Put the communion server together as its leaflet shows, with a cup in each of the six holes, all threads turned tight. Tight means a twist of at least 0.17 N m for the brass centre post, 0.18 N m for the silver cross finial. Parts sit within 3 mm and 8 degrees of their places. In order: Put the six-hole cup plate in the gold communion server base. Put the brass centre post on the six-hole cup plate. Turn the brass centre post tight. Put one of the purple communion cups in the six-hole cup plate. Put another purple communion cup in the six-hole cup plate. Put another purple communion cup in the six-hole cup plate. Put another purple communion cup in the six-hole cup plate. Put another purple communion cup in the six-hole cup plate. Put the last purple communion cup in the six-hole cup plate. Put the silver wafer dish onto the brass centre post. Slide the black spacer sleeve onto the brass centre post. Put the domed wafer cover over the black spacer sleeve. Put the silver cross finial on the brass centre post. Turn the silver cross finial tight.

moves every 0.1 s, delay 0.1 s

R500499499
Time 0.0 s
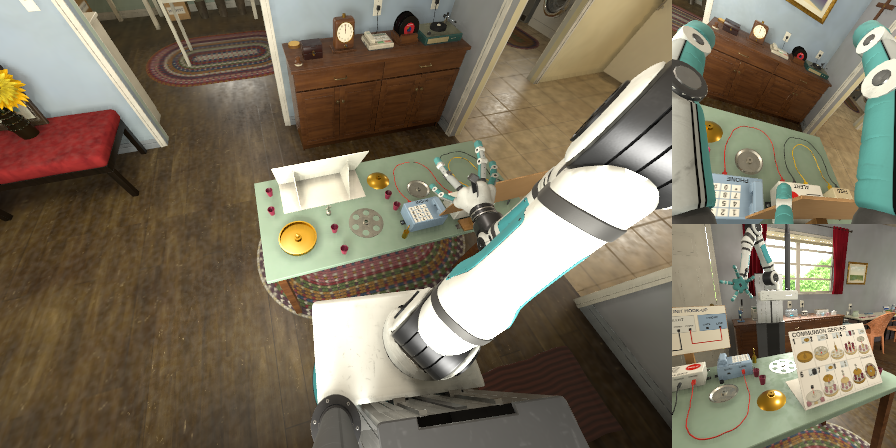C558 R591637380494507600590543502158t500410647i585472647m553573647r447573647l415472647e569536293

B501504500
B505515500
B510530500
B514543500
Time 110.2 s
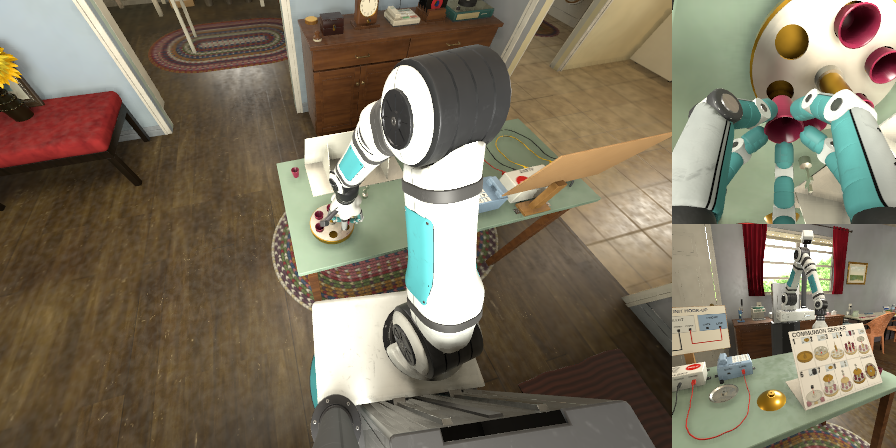C558 R507686371504599515511485598030t500477646i522492646m514519646r487518646l478493646e526539308

hold
hold
hold
R502500499t500505497i494503497m495495497r503493497
hold
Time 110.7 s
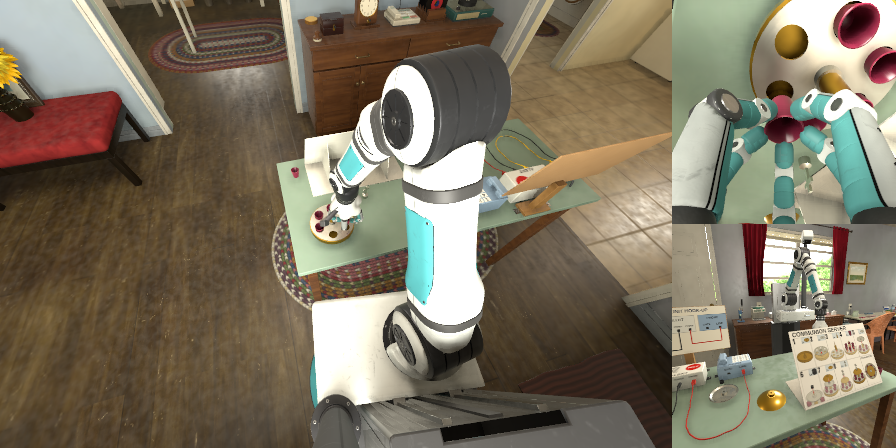C558 R507686371504599515511485598030t500477646i522493646m514519646r487518646l478493646e526539308

hold
hold
R501509499
R501518499
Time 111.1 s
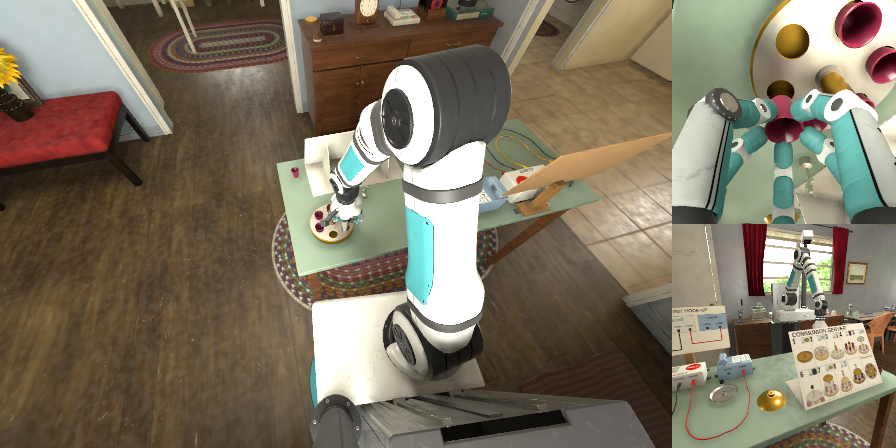C558 R508687371504599515511485598030t500477646i522493646m513519646r486518646l478493646e525540309

R501522499
R501520499
R501515499
R501509499t500504499i496501499m497496498r504495498l503501499
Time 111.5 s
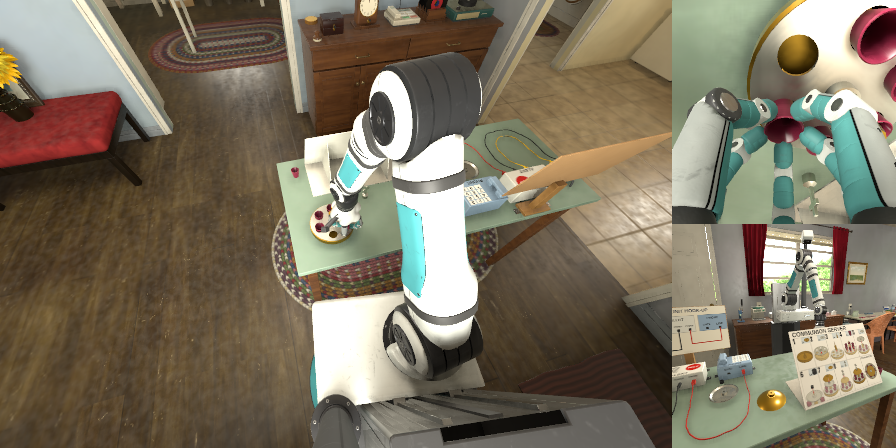C558 R508696370504599515511485598030t500477646i522493646m513519646r486518646l478493646e523545315

Rt500501499i499500499m499498499r501498499l501500499
R501500499t500499500i501500500m500501500r499500500l499500500
Rm500501500r499501500
Rt500499500i501500500m500501500l499500500
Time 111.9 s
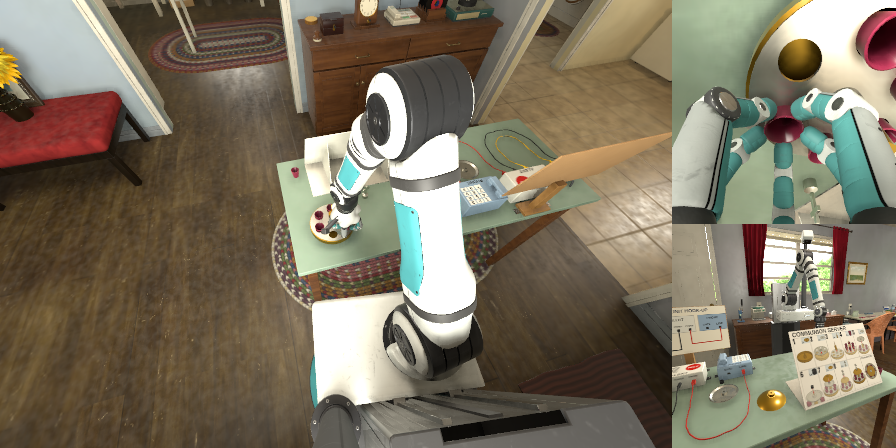C558 R508697370504599515511485598032t500476646i523493646m514520646r485519647l477493646e523545316

Rm501501500r500501500l499500500
Rt500497500i503499500m502502500r498502500l497499500
hold
Rm502502500r498503500
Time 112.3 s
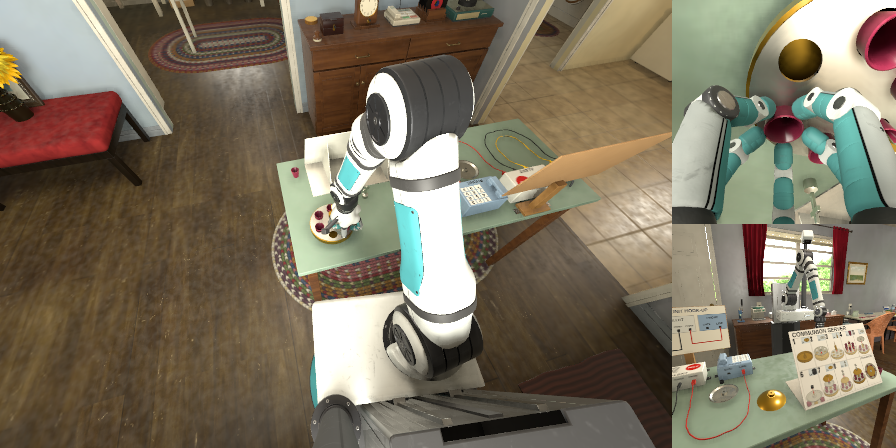C558 R508697370504599515511485598037t500473646i525492646m515522646r484521647l475492646e523545316

Rt500498500i502499500l498499500
hold
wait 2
R501486500501500501500t500498500i502499500m502502500r499502499l498499500
R501471499503500501500
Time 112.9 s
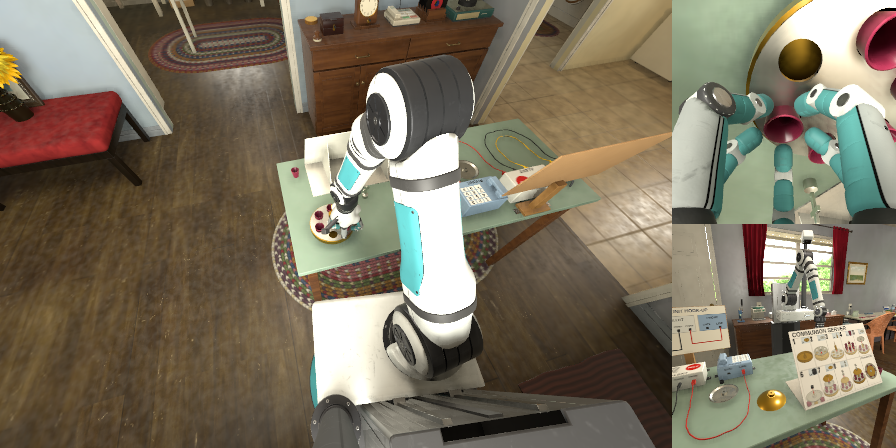C558 R508697370504599515511485598041t500472646i527491646m516523646r483523647l473491646e523544315

R500458498508500502500i502499501r499502500
R499453498512500503500t500499501
R493451501513498504500
R485454503513496503500
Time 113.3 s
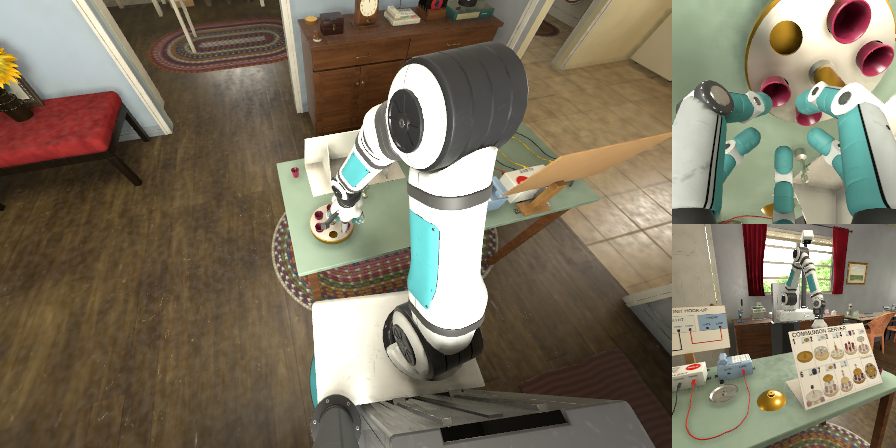C558 R507679371500596528512472595045t500470646i529490647m518525646r482525647l471490646e529534297

R474462507512494503500
R465471511511493503500
R460483518510493503500
R459493524508494503500
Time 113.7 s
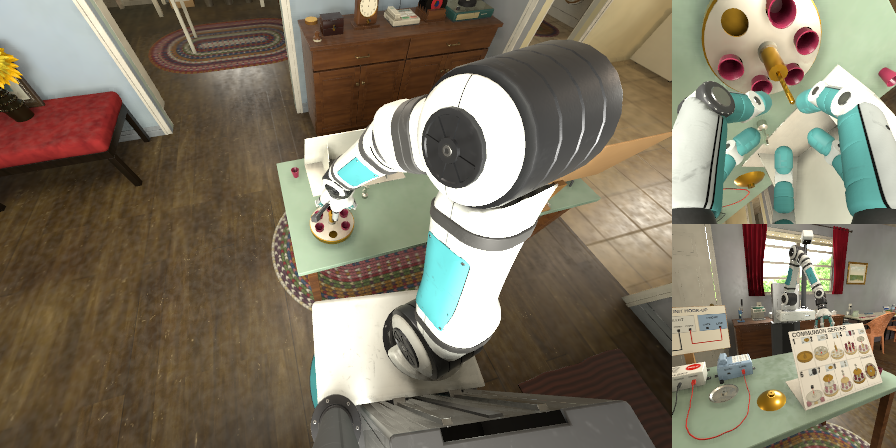C558 R494664375493590544505456590045t500469647i529490647m518525646r482525647l471490646e529531289

R461502529506495503500
R464508533505496502500
R467512535503497501500
R468514536501497500500
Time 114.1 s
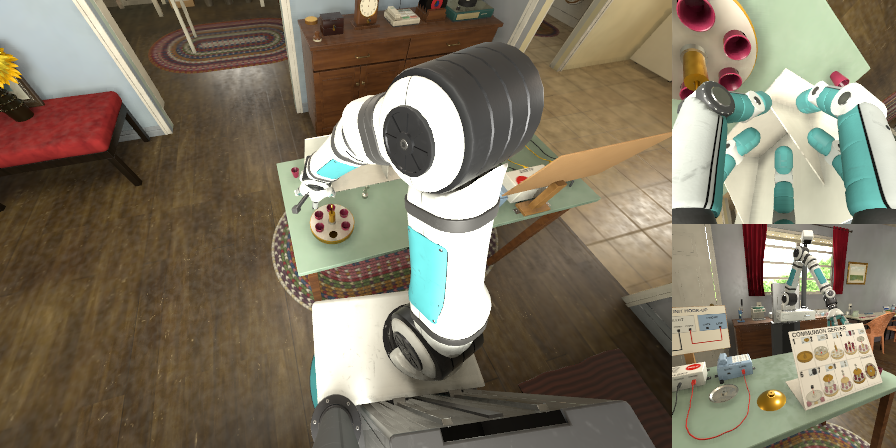C558 R477666388487586550500449586045t500469647i529490647m518525646r482525647l471490646e520537301

R470516537499498499500
R472517537498499498500
R473517538496499496500
R474517539493499495500
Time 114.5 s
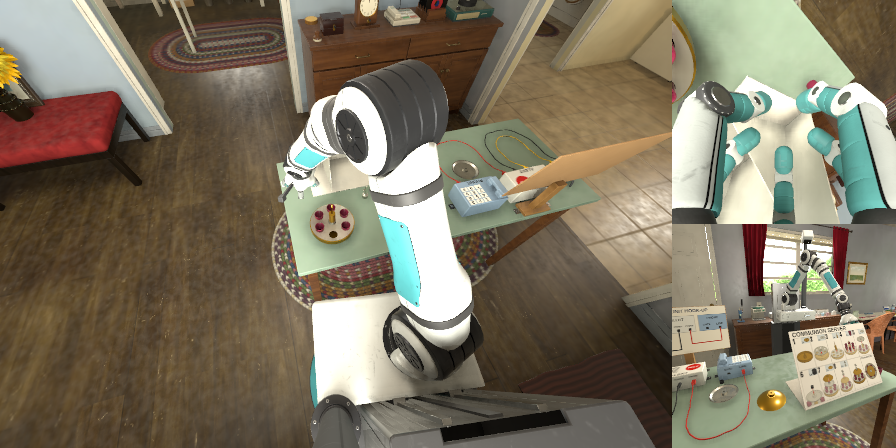C558 R464673404489587548497452587045t500469647i529490647m518525646r482525647l471490646e510549315

R476516539491500494500
R479516538491500494500
R486513535491500495500
R493510532492501495500
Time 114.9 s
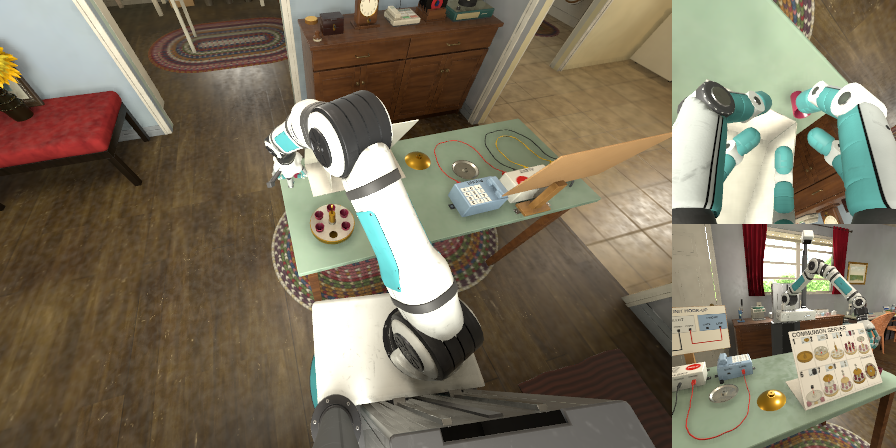C558 R454681420497594535492465593045t500469647i529490647m518525646r482525647l471490646e502568329

R496507531492502495500
R499507527493502495500
R501506523494502496500
R502505521495502497500
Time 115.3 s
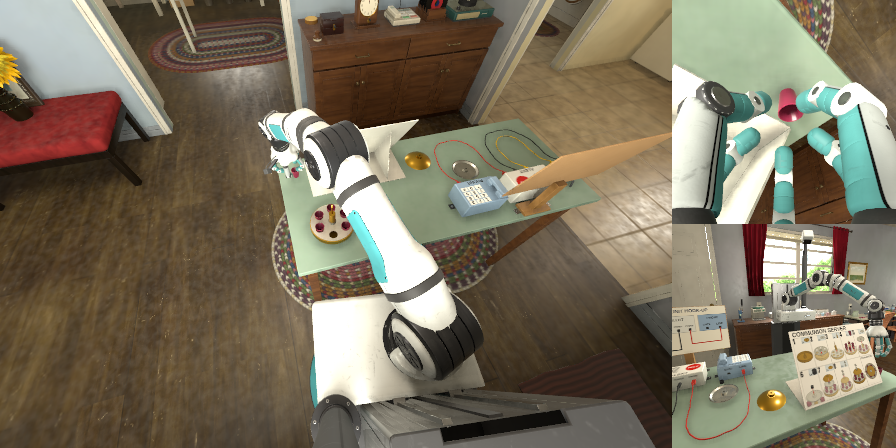C558 R453685433505597523492477597045t500469647i529490647m518525646r482525647l471490646e499588338

R503503515497501498500
R503501506499500499500
hold
hold
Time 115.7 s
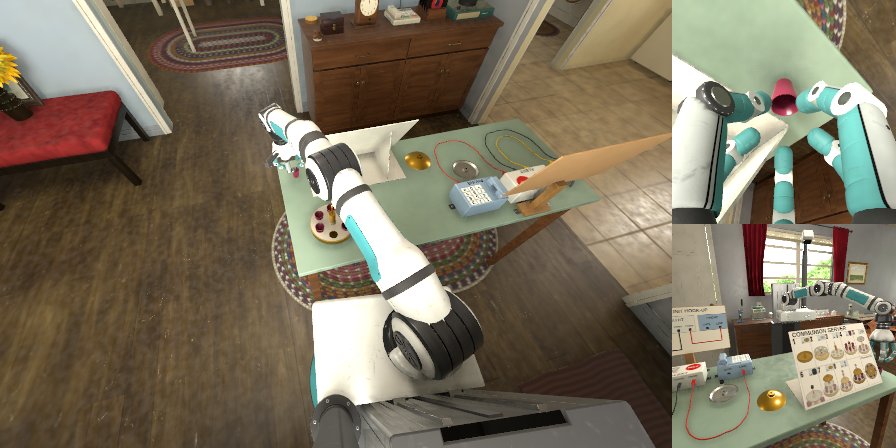C558 R453687438508598519493482598045t500469647i529490647m518525646r482525647l471490646e498598341

hold
hold
R502508503
R503518507
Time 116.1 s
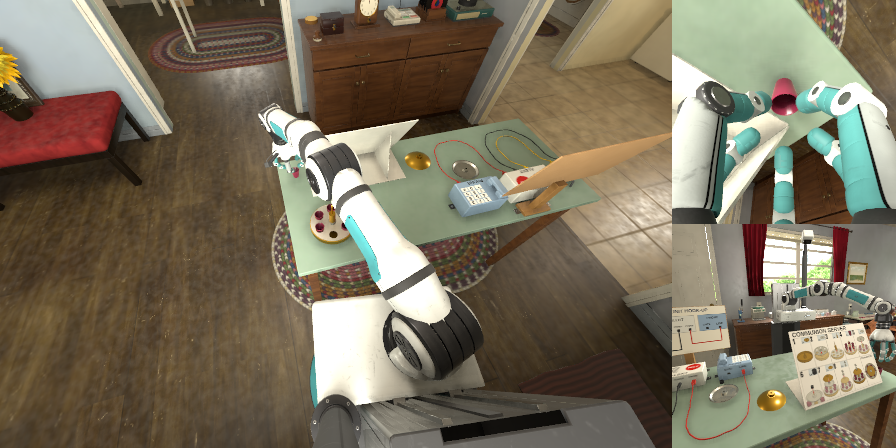C558 R453688438508598519493481598045t500469647i529490647m518525646r482525647l471490646e498599341

R504523507
R503520504t500503500i498501500m499499501r501499500
R502514501t500506500i495502500m497496501r503496500l504502501
R501509499i495502500m495494500r505493500l507503501
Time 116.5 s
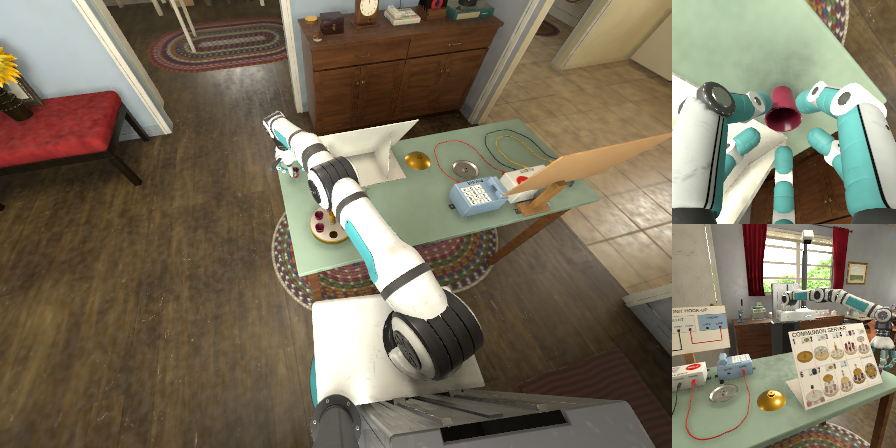C558 R454697441508598519493482598042t500472647i528491647m517524647r482524647l471490646e498610343

R501504499t500506500i495502500m496495500r503496500l509503500
Rt500505500i494502500m496495500r503496500l505502500
Rt500502499i497501499m499498499r502498499l503501499
Rt500504497i494502496m496494496r504495497l506502496
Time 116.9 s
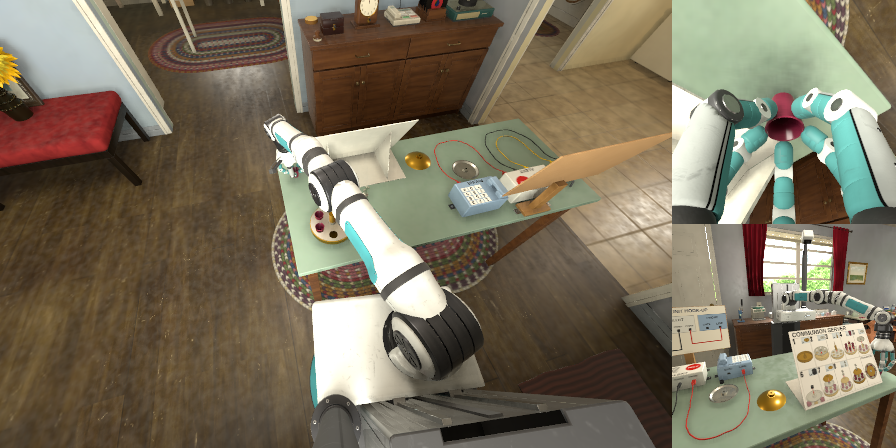C558 R454698441508598519493481598031t500477647i522493647m514520648r486519647l477493647e498611343

Rm496493496r504495497l507502496
Rt500503498i496501498m497495497r502497498l505501497
Ri497501499r501498499
hold
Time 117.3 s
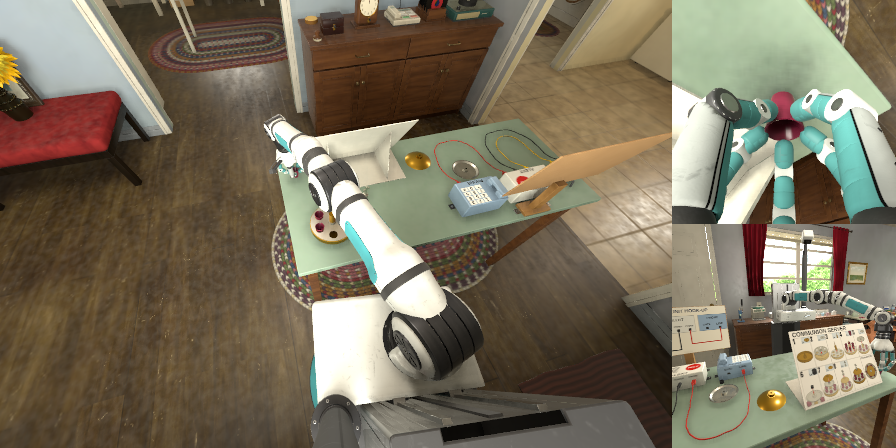C558 R454699441508598519493481598029t500478646i522493646m513519646r487517645l478493646e498611343

R502498498
hold
R502498498
hold
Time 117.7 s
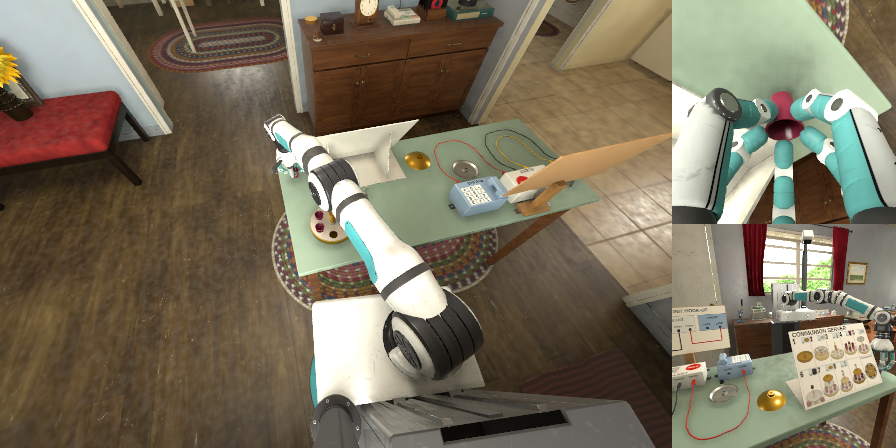C558 R454698441508598519493481598029t500478646i522493646m513519646r487517645l478493646e498610343

hold
hold
R501499498i496501499m498495498l506502498
Rt500503499i496501498
Rl507502497
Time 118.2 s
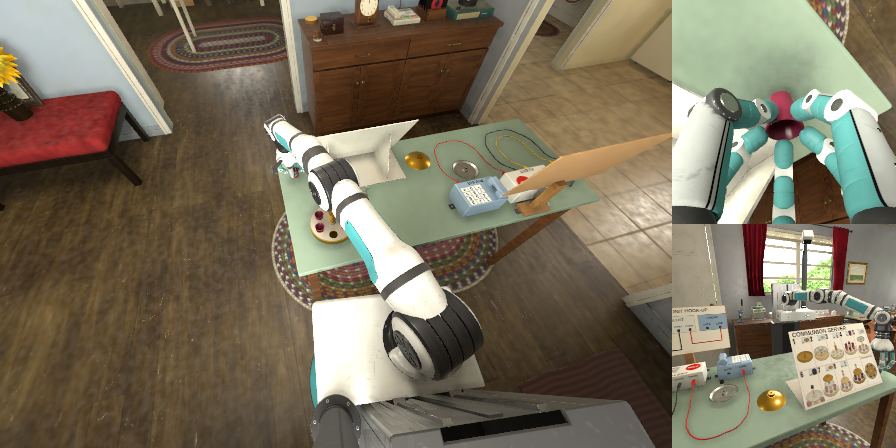C558 R454698441508598519493481598028t500478646i522493646m513519646r488517645l478493646e498610343

Ri495500498m497494498l507501497
Rm497494497
hold
Rt500503499i495501498
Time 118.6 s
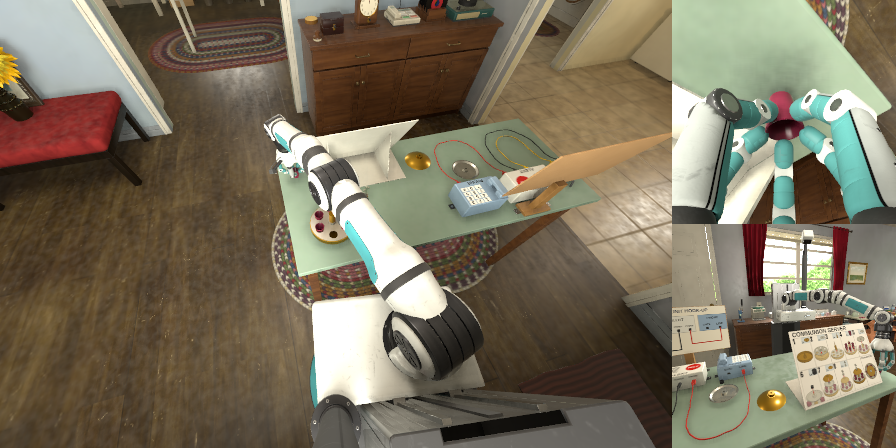C558 R454698441508598519493481598027t500478646i521493646m513518646r488517645l478493646e498610343

R501498497r501498500l508501497
R501496495
R499495489l508502496
R498496482502500500500t500503499i495501498r502497498l507501497
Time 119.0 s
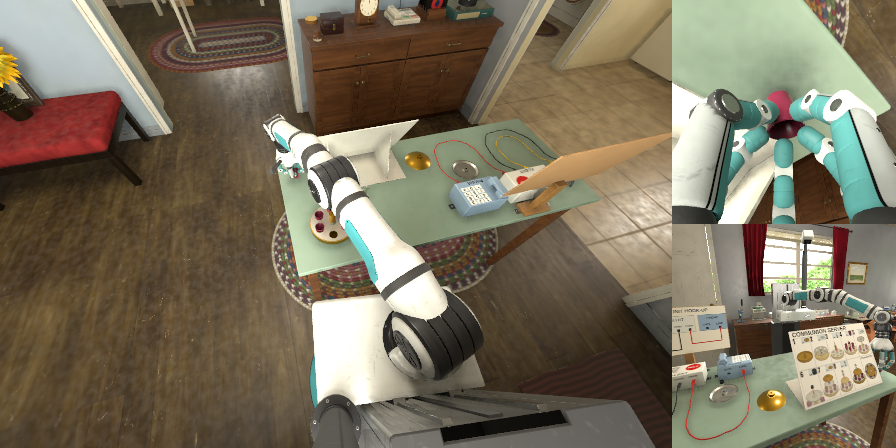C558 R454698438508598519493481598024t500479645i521493646m512516645r488516645l480493646e498605342

R497497477504500501500m498497499
R497498474505500501500
R497500474505500501500i494501497
R498501481504500500500t500502499r502497498
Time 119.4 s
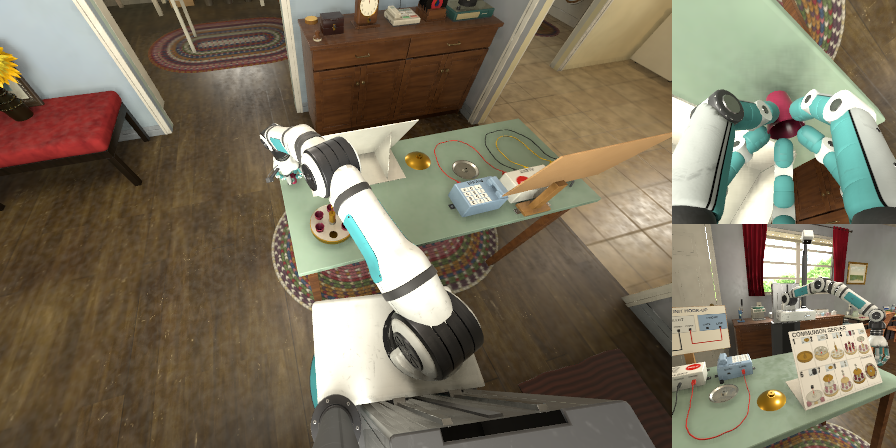C558 R452698429507596526493474596024t500479645i521493646m512516645r488516645l480493646e496588337

R500502492i495501497l505501497
Rt500501499i498500499m499499499r501499499l502500499
Rt500499500i501500500m500501500r500501500l499500500
Rm501501500
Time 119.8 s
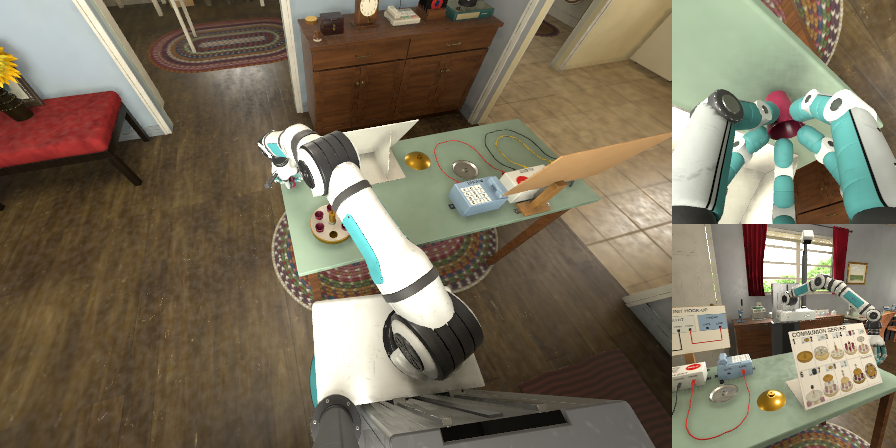C558 R452698427508596528493473596025t500479645i522493646m512516645r488516645l479493646e496587336

Rt500499500i501500500r499501500
Rt500498500i501499500m501501500r499501500l499499500
R501500499t500497500i503499500m502502500r498502500l497499500
Rt500493501i506498501m505506501r495507501l494498501
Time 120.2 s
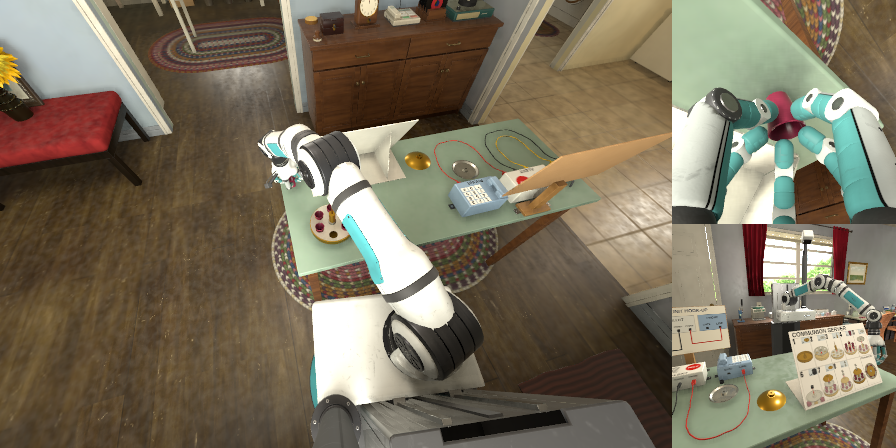C558 R452698427508596528493473596028t500477645i523492646m513518645r488517645l478493646e496587336

Rt500491501i508498501m508510502r492511502l491497501
Rt500492501m509511502r491512502
Rm504506501r496506501
Rm501501500r499501500
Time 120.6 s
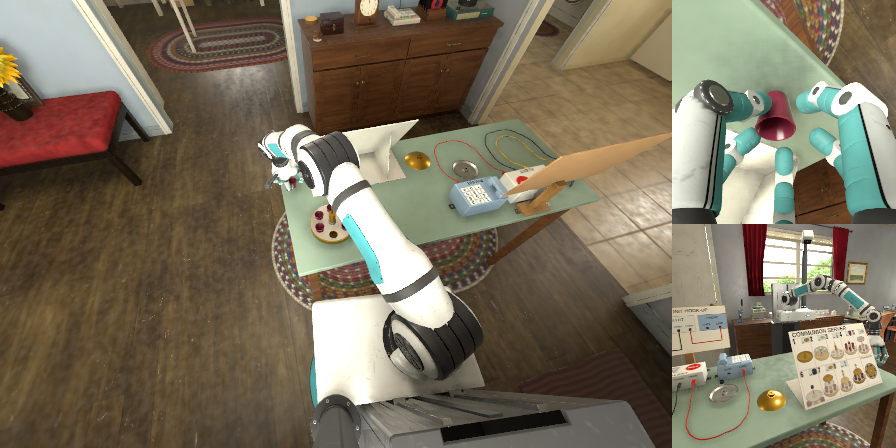C558 R452699427508596527493473596052t500468646i530490647m521528647r480528647l470490647e496587336

Rm499499500
hold
Rm499499500
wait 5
R501499500
hold
hold
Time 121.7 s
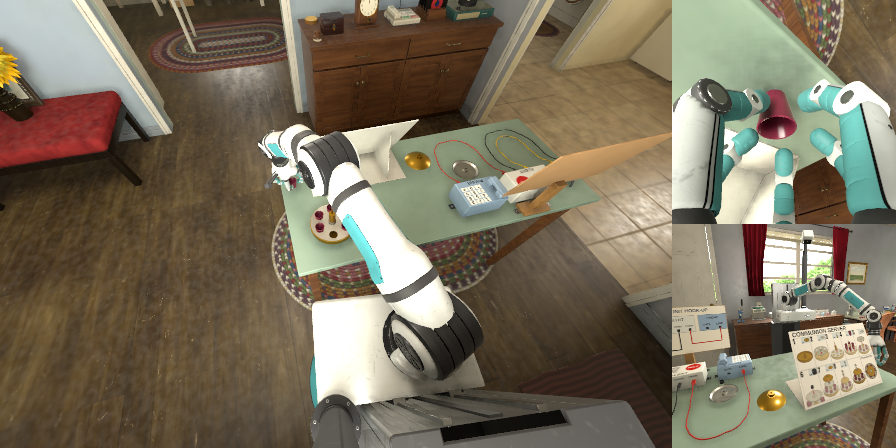C558 R452699427508596527493473596050t500467646i531490647m520527647r480527646l469490647e496587336

hold
R501497500495498501500
R502496500489495502500
R502496501487493503500
R502497501487493503500
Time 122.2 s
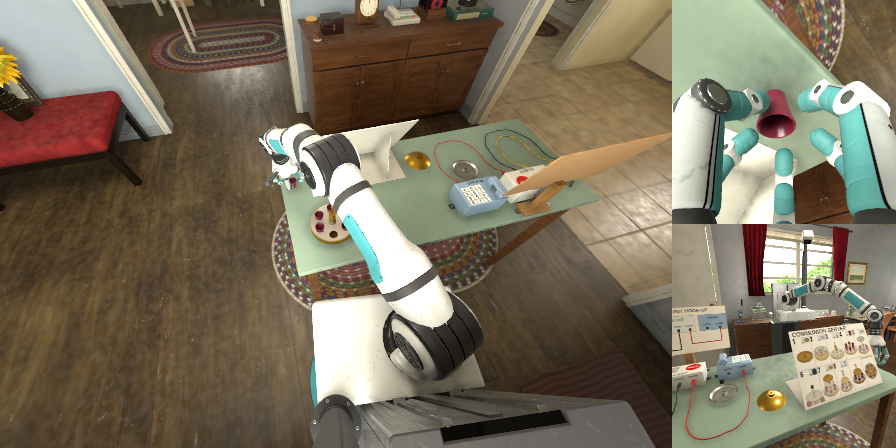C558 R452698427505598518489483598050t500467646i531490647m519527647r480527646l469490647e498591339

R501496500488493503500
R501497500489494503500
R501497500493496502500
hold
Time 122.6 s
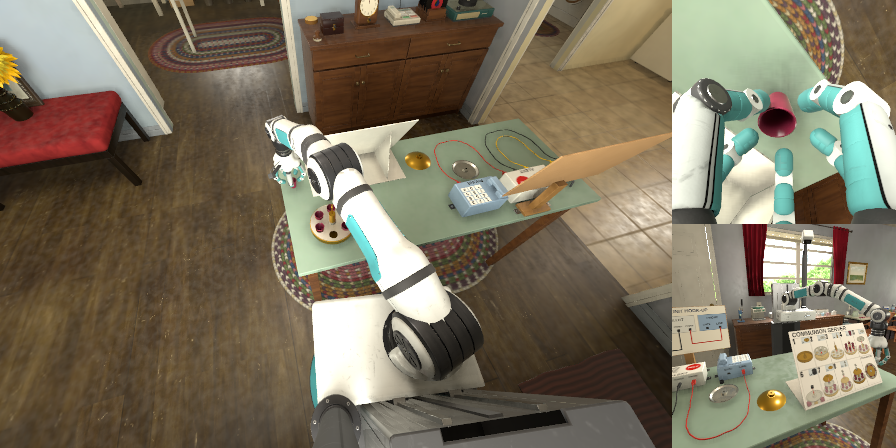C558 R451697427500600501480499598050t500467646i531490647m519527647r480527646l469490647e499601342

hold
hold
R504500496
R505501494t500502500i498501500m499499500r501499500l502501500
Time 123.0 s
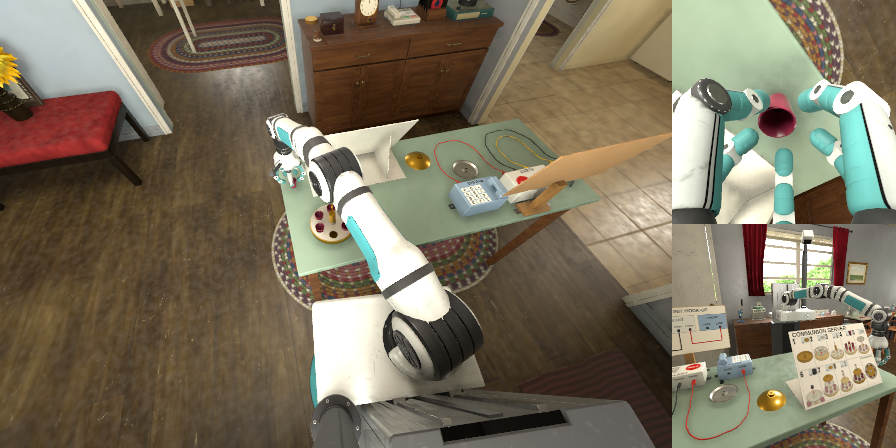C558 R452697427500600500479500598050t500467646i531490647m519527647r480527646l469490647e499600342

R504502496t500505500i495502500m497496500r503496500l505502500
R502504498499500500500t500508500i492503500m495493500r505494500l508503500
R502504499t500510500i493502500m493491500r506492500l510503500
Rt500505500i495501500m497496500r504494500l505501500
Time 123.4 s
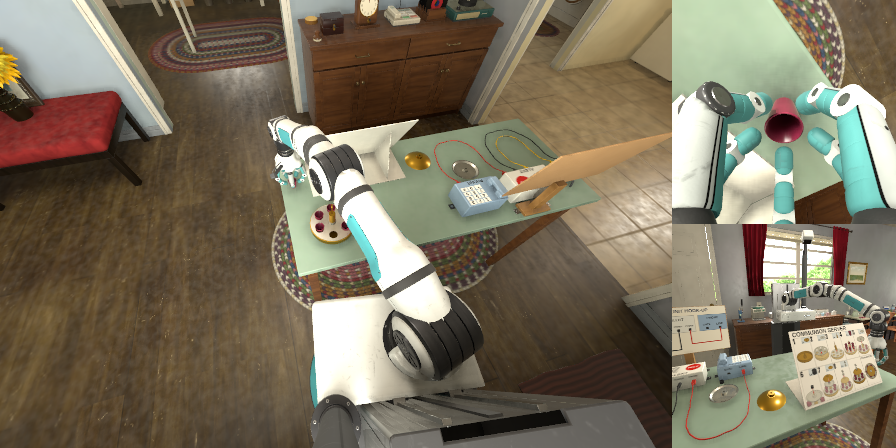C558 R453699426500600500479500598039t500473647i526492647m516522647r483523647l474492647e500601342

R501498499t500505500i495501500m497495500l505501500
Rt500501499i498501499m499498499r500499499l502501499
Rt500504498i494502497m495494497r503496498l507502497
Rt500505497i493502496m494493495r505494496l509503495
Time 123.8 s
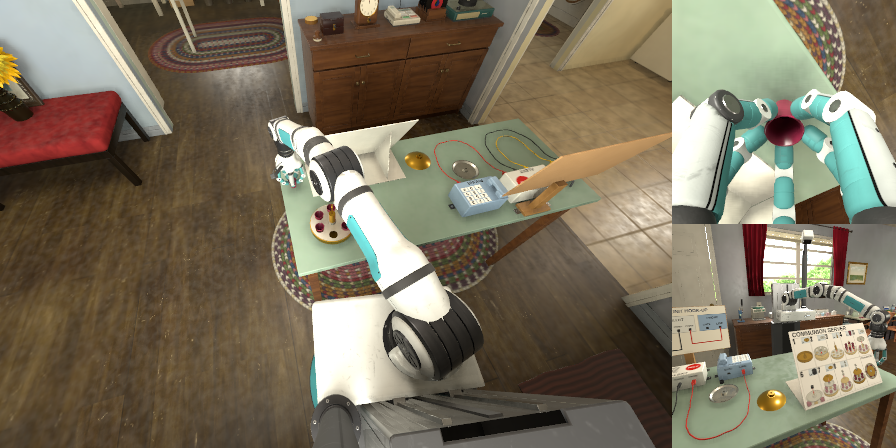C558 R453699426500600500479500598031t500477647i522493647m514519647r486519646l478493647e500601342

R501497498l508503496
R502486495r504495497
R503474489m495494497
R505469477501499500500
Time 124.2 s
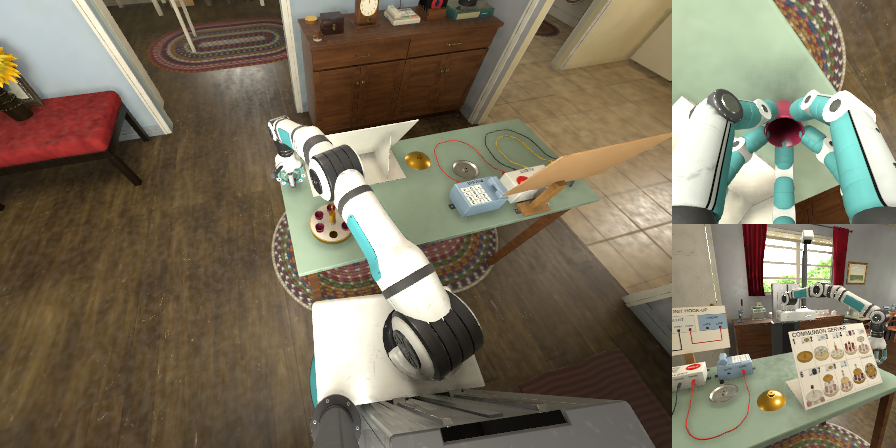C558 R453696425500600500479500598028t500478646i521493646m513518646r487518646l479493646e500594341

R508470466
R513471460
R518472459499500500500
R522473459
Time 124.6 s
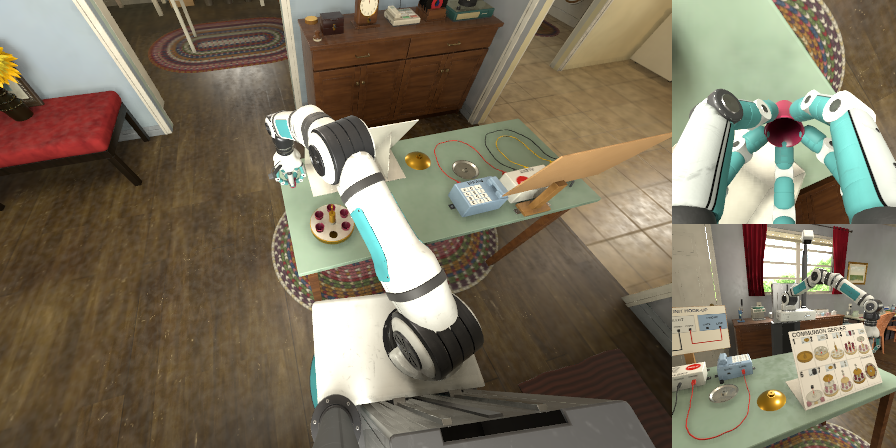C558 R457683411500600501478499598029t500478646i521493646m513518646r487518646l479493646e504569331

R524473459
R525473458
R526474459499501500500
R528477459499502500500
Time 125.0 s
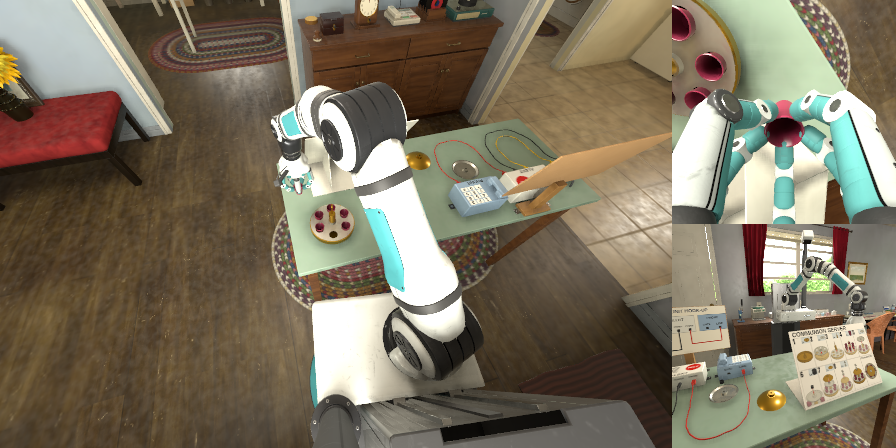C558 R467672393499600501479499598029t500478646i521493646m513518646r487518646l479493646e512551318

R530480459
R532485460499502499500
R534491461499503499500
R536503464499504500500
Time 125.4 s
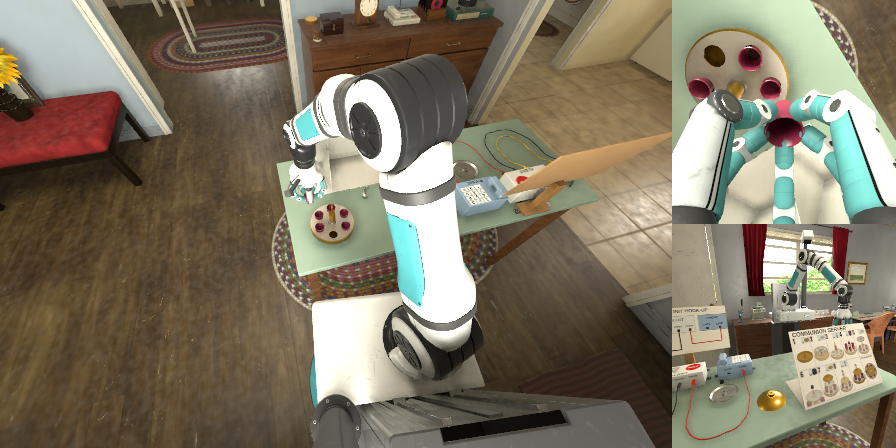C558 R478665378500600500481500598029t500478646i521493646m513518646r487518646l479493646e518541307

R537515469500505500500
R533528476500505500500
R526537482499505500500
R516540489499503499500
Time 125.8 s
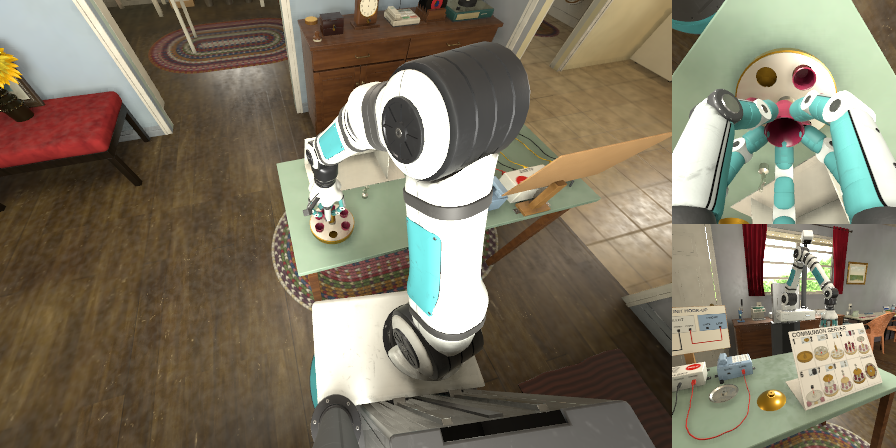C558 R493674365499600500489500599029t500478646i521493646m513518646r487518646l479493646e524537303

R507535495r502495498l508502496
R502522498
hold
hold
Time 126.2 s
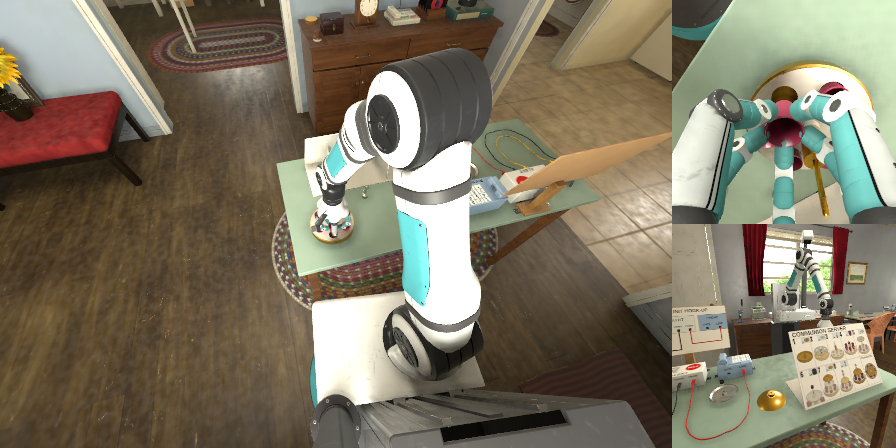C558 R496686362500600500490500600029t500478646i521493646m513518646r486518646l479493646e522541309

hold
R501509499
R500519499
R500523499
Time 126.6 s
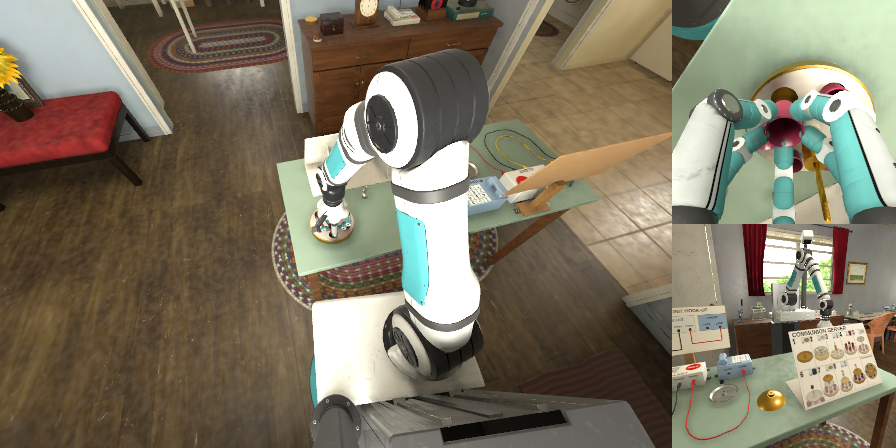C558 R496689362500600500490500600029t500478646i521493646m513518646r486518646l479493646e520543312

R500520499
R501515499501501501500
R501509499t500503498i496502498m496495497r503497498l506502497
Rt500501499i499501499m499498499r501499499l502501499
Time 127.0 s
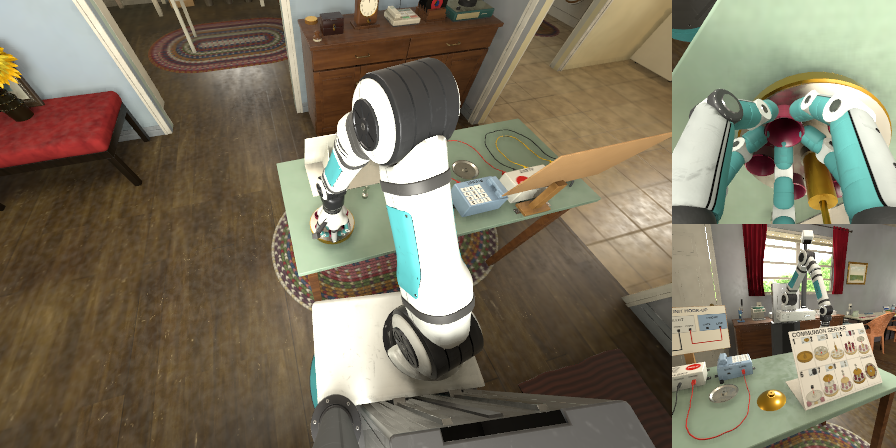C558 R496697362500600500491500600029t500478646i521493646m513518646r486518646l479493646e518546316

R501501500t500499500i501500500m500501500r499500500l499500500
Rm500501500r499500500
Rt500499500m500501500r499501500l499500500
Rt500499500i501499500m501501500l499500500
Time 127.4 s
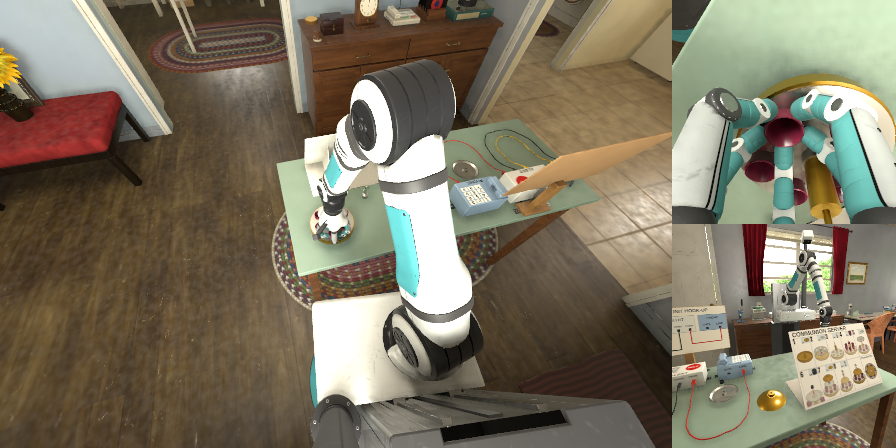C558 R496698362500600500491500600031t500477646i522493646m514519647r486519646l478493647e518547316

Rt500497500i503499500m502502500r498503500l497499500
Rt500496500i504499500m502503500r498503500l496499500
Rm502503500
Rt500497500i503499500m502502500l497499500
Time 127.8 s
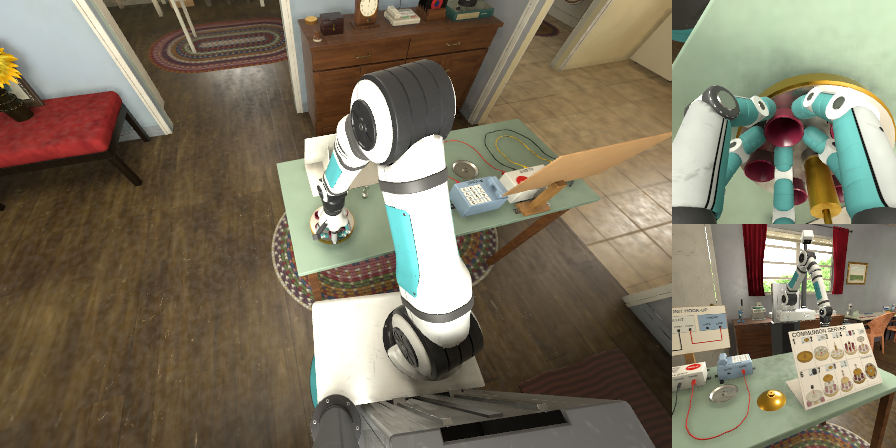C558 R496698362500600500491500600037t500474646i525492646m515522647r484522646l475492647e518547316

hold
Rt500499501m501501500r500501501
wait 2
R502485498
R505472496
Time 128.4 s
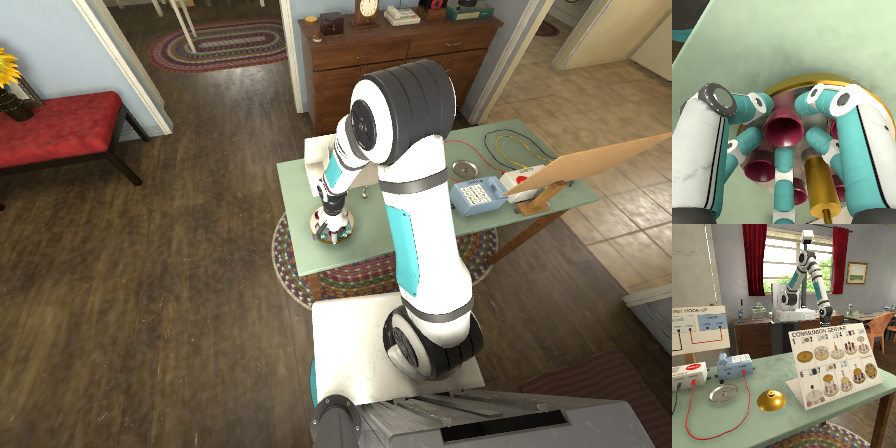C558 R496698362500600500491500600042t500471647i527491646m517523647r483523647l473491647e519545315

R519472488500503500500
R533481480500506500500
R537487482500508500500
R533491489499508500500
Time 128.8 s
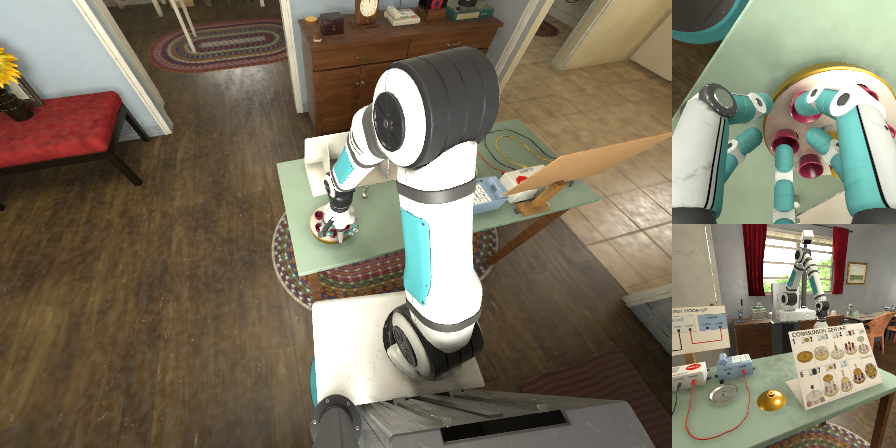C558 R505687357499600501497499600042t500471647i527491646m517523647r483523647l473491647e527538305

R520495496499505499500
R507498499500502499500
hold
hold
